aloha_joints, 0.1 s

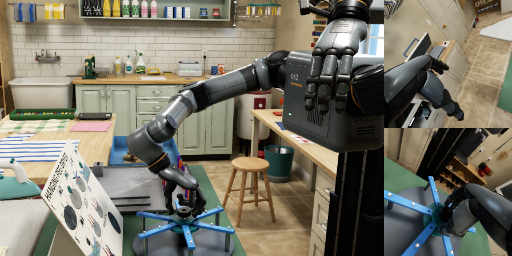R joints 63 34 -66 86 108 -91 -98, 475 -22 103, 0 3 -100, -93 37 1, 47, tips 16 14 124, 26 78 124, 6 79 124, -13 41 66. L joints 69 147 -38 144 108 -79 71, 362 397 480, -1 0 -100, -73 -69 0, 96, tips 17 13 122, 29 -106 123, 6 -107 125, -18 -107 121. Torso joints 803. Base. Camera 808 1005 605, -32 -92 -24, -95 32 2
[1.205, 2.559, -0.656, 2.513, 1.885, -1.376, 1.247, 1.00, 0.017, 0.013, 0.122, 0.029, -0.106, 0.123, 0.006, -0.107, 0.125, -0.018, -0.107, 0.121, 1.098, 0.596, -1.149, 1.500, 1.891, -1.584, -1.715, 0.49, 0.016, 0.014, 0.124, 0.026, 0.078, 0.124, 0.006, 0.079, 0.124, -0.013, 0.041, 0.066, 0.803, 0.000, 0.000, 0.000]

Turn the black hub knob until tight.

[1.206, 2.558, -0.654, 2.514, 1.888, -1.378, 1.248, 1.00, 0.017, 0.013, 0.122, 0.029, -0.106, 0.123, 0.006, -0.107, 0.125, -0.018, -0.107, 0.121, 1.159, 0.502, -1.198, 1.415, 1.867, -1.741, -1.949, 0.50, 0.016, 0.014, 0.124, 0.027, 0.078, 0.124, 0.006, 0.079, 0.124, -0.013, 0.041, 0.066, 0.803, 0.000, 0.000, 0.000]
